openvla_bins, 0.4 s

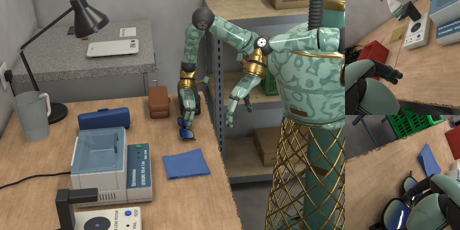R 48 24 1764, -19 85 49, 13 52 -85, 34, tips 13 7 105, 13 70 105, 6 37 55. L 184 3 1365, 7 88 47, 66 -39 65, 81, tips 13 10 103, 18 -89 104, 3 -89 105. Camera 867, -6 -88 -47

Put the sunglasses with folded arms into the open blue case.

128 121 124 128 128 128 61 128 128 128 128 128 128 128 128 128 128 128 128 128 128 128 255 128 128 128 128 128 128 128 128 128
